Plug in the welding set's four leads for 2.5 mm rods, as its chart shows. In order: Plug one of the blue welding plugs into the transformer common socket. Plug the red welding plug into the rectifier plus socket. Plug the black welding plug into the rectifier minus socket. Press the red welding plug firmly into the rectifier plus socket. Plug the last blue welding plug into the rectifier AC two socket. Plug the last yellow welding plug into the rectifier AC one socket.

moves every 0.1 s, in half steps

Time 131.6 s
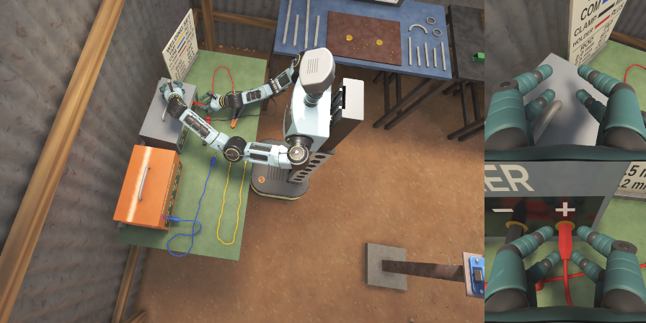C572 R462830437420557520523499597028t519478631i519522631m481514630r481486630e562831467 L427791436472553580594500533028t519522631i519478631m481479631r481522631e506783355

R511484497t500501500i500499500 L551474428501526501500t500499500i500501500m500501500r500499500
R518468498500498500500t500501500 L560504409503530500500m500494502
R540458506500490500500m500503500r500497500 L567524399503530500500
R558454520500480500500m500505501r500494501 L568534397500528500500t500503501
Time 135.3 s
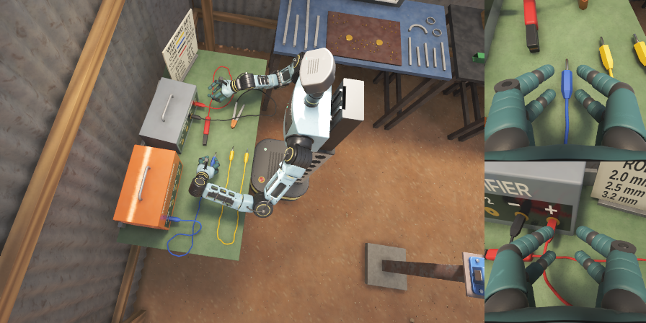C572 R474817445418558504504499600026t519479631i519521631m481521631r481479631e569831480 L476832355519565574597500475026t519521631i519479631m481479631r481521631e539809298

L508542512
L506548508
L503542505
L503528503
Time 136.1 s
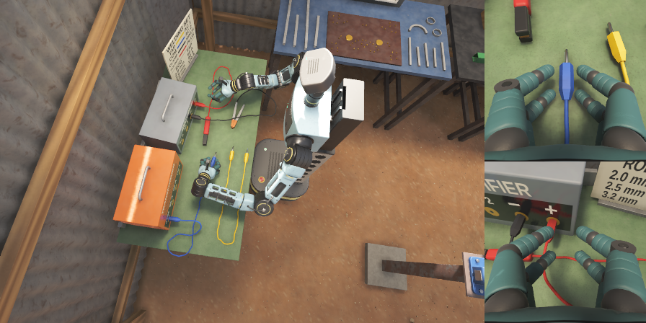C572 R475817445418558504504499600026t519479631i519521631m481521631r481479631e569831480 L477843357519564574597500475026t519521631i519479631m481479631r481521631e541812300

hold
Lm500508500
Lm500524490
Lm500514495r500491500
Lm500505501r500497500
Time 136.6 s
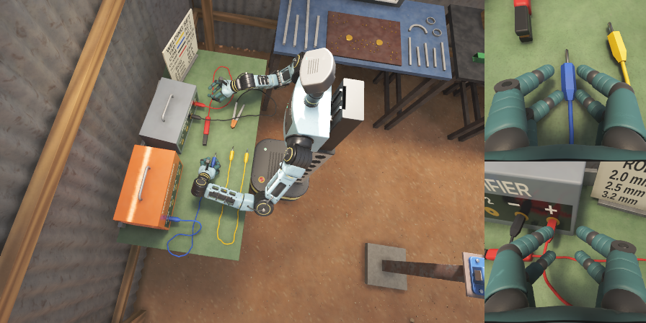C572 R474817445418558504504499600026t519479631i519521631m481521631r481479631e569831480 L476843357519565574597500475026t519521631i519479631m481492627r481522631e541812300

Lm500518489r500483498
Lm500522486r500476490
hold
Lm500517489
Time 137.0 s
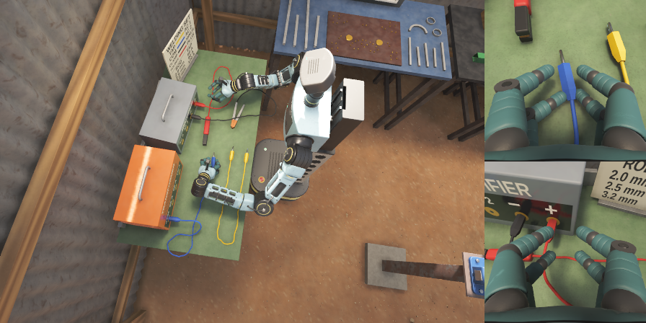C572 R475817445418557504504499600026t519479631i519521631m481521631r481479631e569831480 L476843357519565574597500475026t519521631i519479631m481496625r481521632e541812300

Lm500515491
Lm500514492
Lr499475489
Lm501514493r499475490
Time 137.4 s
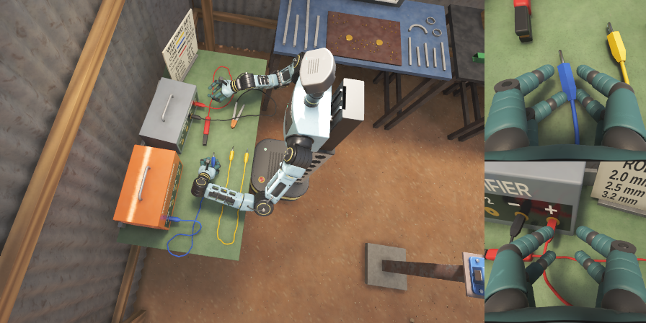C572 R475817445418558504504499600026t519479631i519521631m481521631r481479631e569831480 L476843357519565574597500475026t519521631i519479631m481496625r481521632e541812300

hold
hold
Rt500493500i500507500m500507500r500493500 L503482503500496500500
L502464504500492500500
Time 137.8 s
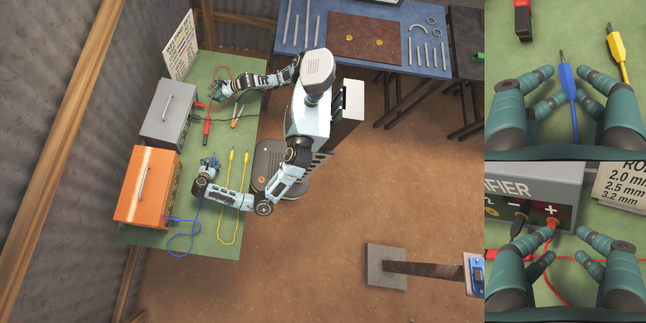C572 R475817445418557504504499600026t519478631i519521631m481521631r481479631e569831480 L477843357519565574597500475026t519521631i519479631m481495626r481520632e541812300

L502442510500482500500
L501432517500474500500
L501434525500466500500
L500444533500462500500
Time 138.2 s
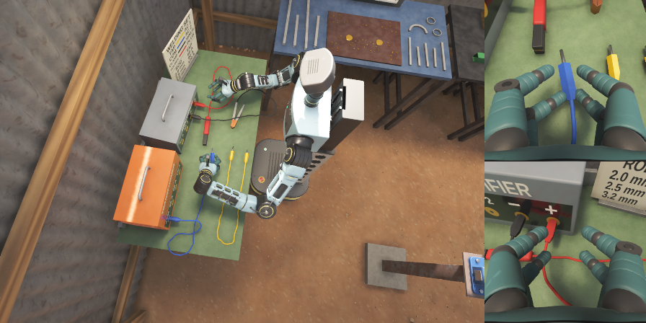C572 R475817445418557504504499600040t519472631i519528631m481528631r481472631e569831480 L476832359508565575600500490026t519521631i519479631m481495626r481520632e544811297

L499458537501460501500
L499468540501458501500
L501478541500458500500
R500496500500498500500 L501484541500458500500e519500490
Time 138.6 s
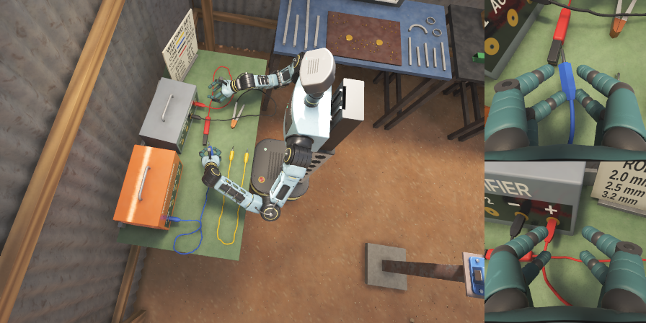C572 R474817445418558504504499600040t519472631i519528631m481528631r481472631e569831480 L475826366488565575599500516026t519521631i519479631m481495626r481520632e548811294

R488478492499490499500 L499488543500458500500
R472458483499480499500 L499492543500458500500
R453436471499470499500 L501494544500458500500
R440424462500462497500 L502496542500458500500
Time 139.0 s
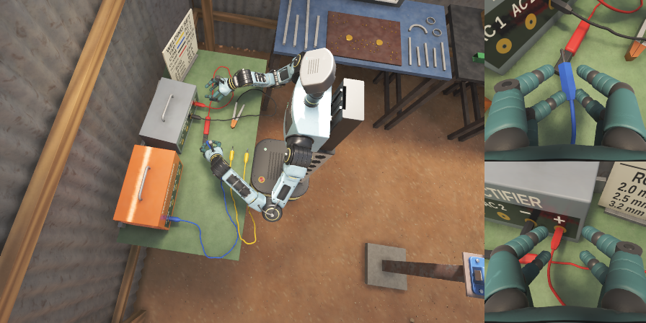C572 R470811442419558495494499600040t519472631i519528631m481528631r481472631e561829479 L474824374469566568591500541026t519521631i519479631m481495626r481520632e551812294

R431422454500458497500e402448490 L502498542500458500500
R425424449500456500500 L502498542500458500500
R422430443499454501500 L502500542500458500500
R419436438497454503500 L502500542500456500500
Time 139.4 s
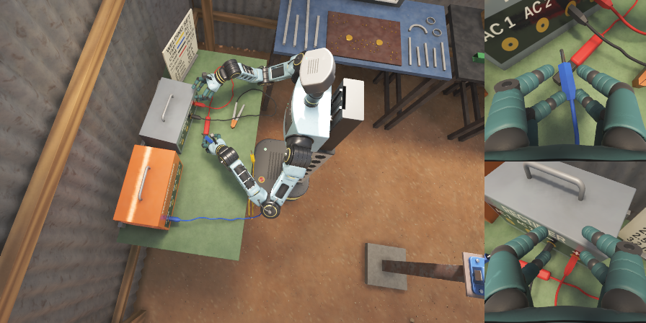C572 R458799434423560477471499596040t519472631i519528631m481528631r481472631e544819476 L474824380454566559579500561026t519521631i519479631m481495626r481520632e550817299

R416446432497456503500 L501502541500456500500
R413456427496458504500 L501504541500458500500
R411466423496460504500 L499506540500458500500
R411476420495462506500 L499508537500458500500
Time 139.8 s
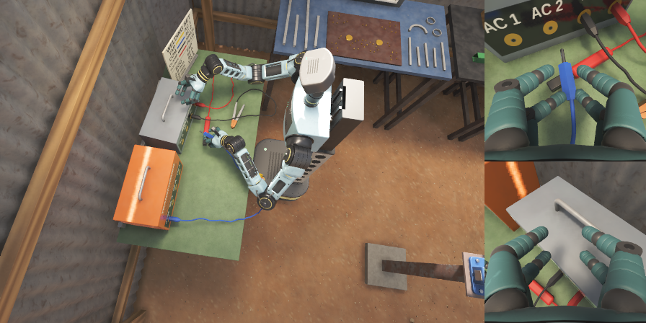C572 R440789419433559454443500582040t519472631i519528631m481528631r481472631e531806469 L473825388439567543557500582026t519521631i519479631m481495626r481520632e548824310

R411486417496466507500 L498510536500458500500
R412496418495470509500 L495514533500458500500
R422504425495478506500 L494514527499462501500
R436510437495486506500 L493516520499468501500
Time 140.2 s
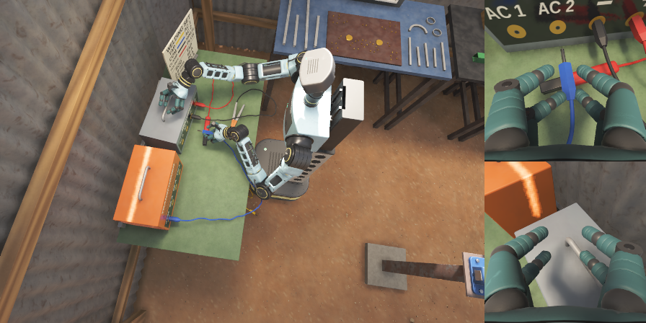C572 R424788404442555440428501569040t519472631i519528631m481528631r481472631e522790458 L472828394430567526534500594026t519521631i519479631m481494626r481520632e546829323

R456512453 L494514513500476500500
R473512467 L493512507500484500500
R486508482
L500502503500496500500
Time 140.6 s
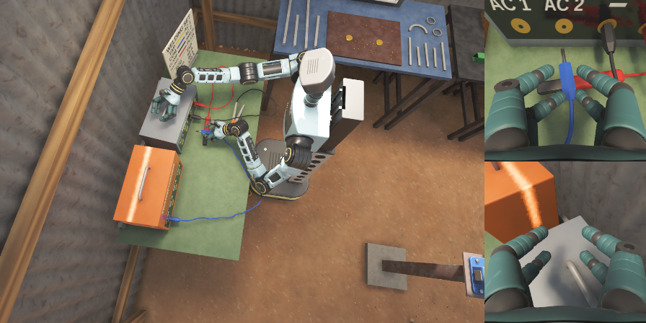C572 R417790397443553437426501567040t519472631i519528631m481528631r481472631e520780451 L470830395427567517523500597026t519521631i519479631m481494626r481520632e546830329

R500502500 L501500501
hold
hold
R504498501499500501500
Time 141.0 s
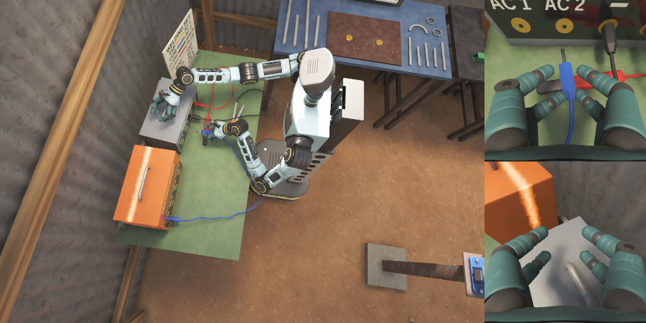C572 R417790397443553438426500568040t519472631i519528631m481528631r481472631e520779451 L470830395427567517522500597026t519521631i519479631m481494626r481520632e546830329

hold
hold
hold
hold
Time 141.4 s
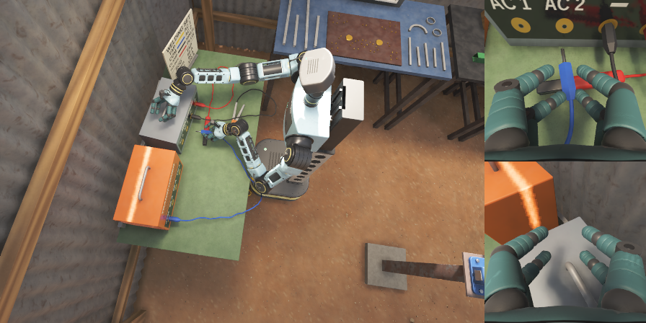C572 R417790397443553437426500568040t519472631i519528631m481528631r481472631e520780451 L470830395427567517522500597026t519521631i519479631m481494626r481520632e546830329

R504508501 L491498498500508500500
R504518501 L481500497500516500500e485488478
R504528501 L471500496500522500500
R503534500 L466498496500522500500
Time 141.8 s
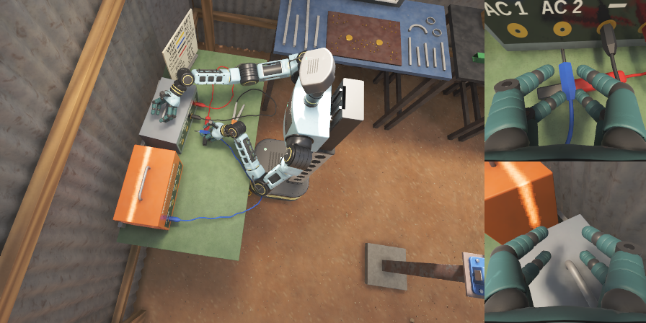C572 R417793397443553437426500568040t519472631i519528631m481528631r481472631e521781451 L467831395429567522530500595026t519521631i519479631m481494626r481520632e544829326

R503530500 L466498499500518500500
R504524501 L468498503500512500500
R504514501 L471498506
L474498509
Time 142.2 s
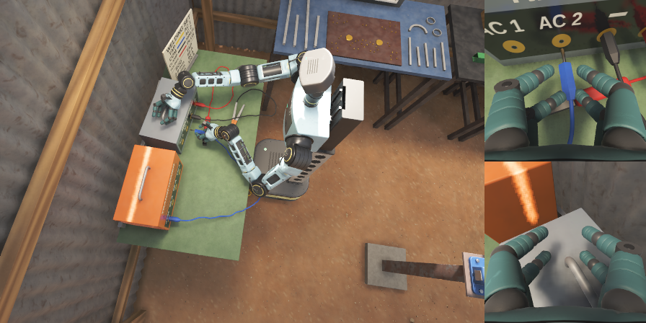C572 R417798397443553437426500568040t519472631i519528631m481528631r481472631e521784451 L461831395432567528538500592026t519521631i519479631m481494626r481520632e541827325

L476498508
L482498505
L489498503
hold
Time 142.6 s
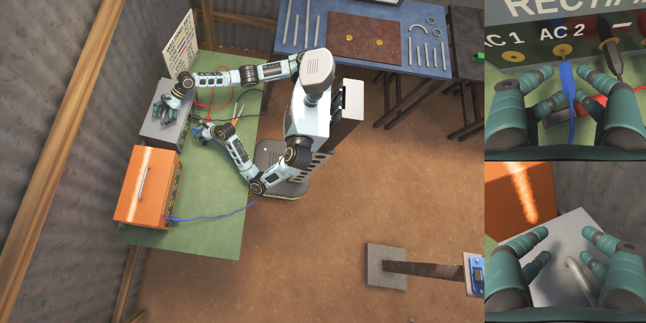C572 R416798397443553437426500568040t519472631i519528631m481528631r481472631e521784451 L457831396432567528538500592026t519521631i519479631m481494626r481520632e539826327

hold
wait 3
R506496503
hold
hold
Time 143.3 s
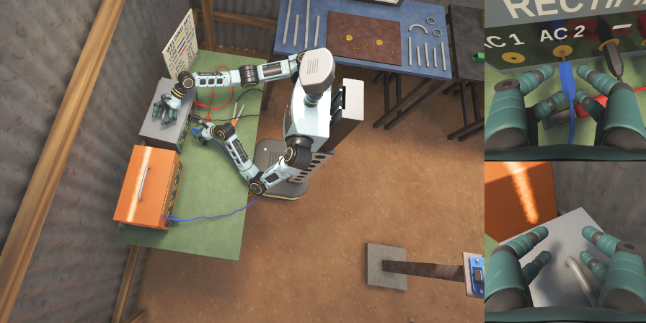C572 R417798397443553437426500568040t519472631i519528631m481528631r481472631e521784451 L457831396431567528538500592026t519521631i519479631m481494626r481520632e539826327

hold
L493498502500498500500
L486500504500496500500
L482500505500490500500
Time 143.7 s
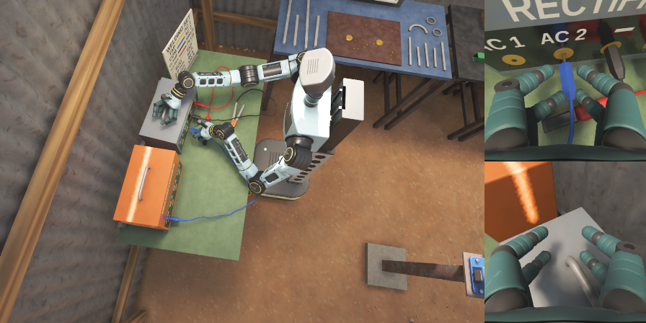C572 R417798397443553437426500568040t519472631i519528631m481528631r481472631e521784451 L455831397431567527537500593026t519521631i519479631m481494626r481520632e538826328

L482500505499484501500
L480500504499480501500
L482500505499480501500
L486500504501484501500
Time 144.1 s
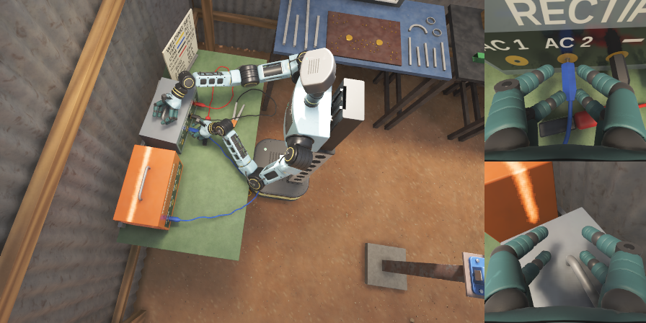C572 R417798397443553437426500568040t519472631i519528631m481528631r481472631e521784451 L453831397429567520527500596026t519521631i519479631m481494626r481520632e537826333

hold
hold
hold
hold
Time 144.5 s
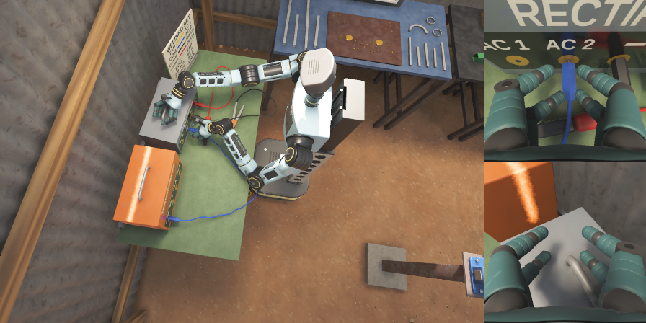C572 R417798397443553437426500568040t519472631i519528631m481528631r481472631e521784451 L452831397429568518525500597026t519521631i519479631m481494627r481520632e536826334

hold
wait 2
R500502500
hold
hold
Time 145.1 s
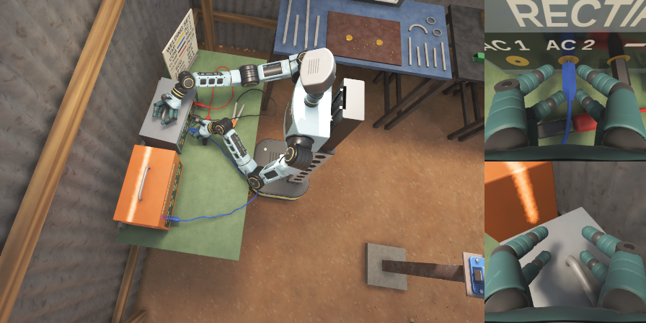C572 R417798397443553437426500568040t519472631i519528631m481528631r481472631e521784451 L452831397428567518525500597026t519521631i519479631m481494627r481520632e536826334

hold
hold
R507502501 L489500501
R514504499 L485500502
R518506498 L478500504
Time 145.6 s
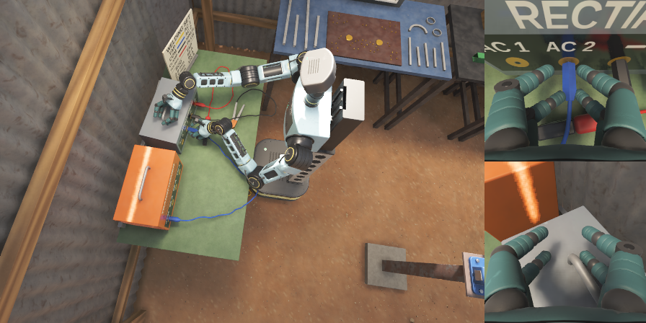C572 R418798397443553437426500568040t519472631i519528631m481528631r481472631e522786451 L452831397429568518525500597026t519521631i519479631m481494627r481520632e536826334

R518506498 L475498504
R514504499 L473500503
R511504499 L475500504e485490502
Rm500492499 L475502504e487492502
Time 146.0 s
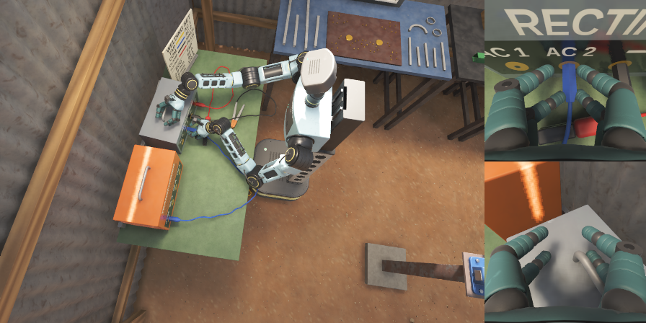C572 R420799396443552437426499567040t519472631i519528631m481537632r481472631e523789452 L450831398429568519525499597026t519521631i519479631m481494626r481520631e534825335

Rm500488499
R496504504m500485499 L485502502
R492500506m500483498 L492500500
R483498507m500482498 L499500499
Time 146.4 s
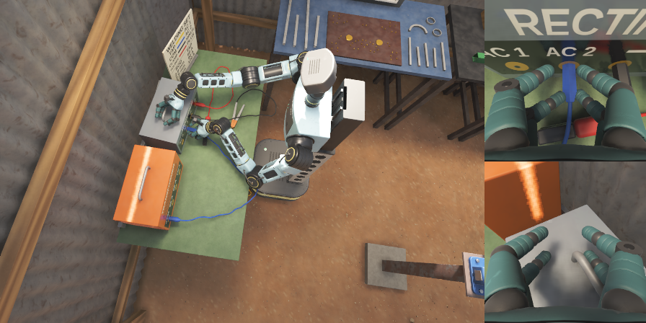C572 R420799396443553437425499567040t519472631i519528631m481533632r481472631e522788452 L450831398429568519525499597026t519521631i519479631m481494626r481520631e534825335

R481496507m500485497 L507500498
R485494505m500489498 L507500498
Rm500496499
Rm500505501
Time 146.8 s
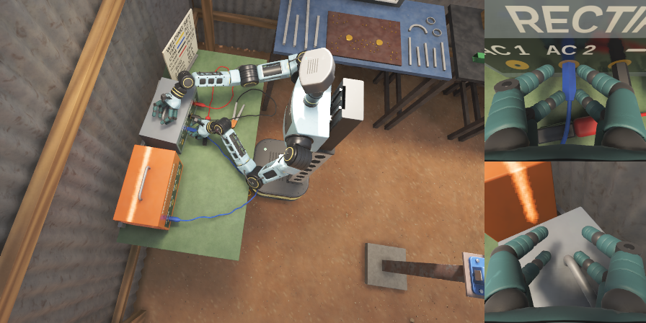C572 R417798397443553437426500567040t519472631i519528631m481519630r481472631e521784451 L451831398428567518524500597026t519521631i519479631m481494627r481520632e535826334

Rm500508501
Rm500508501
hold
hold
R504498498
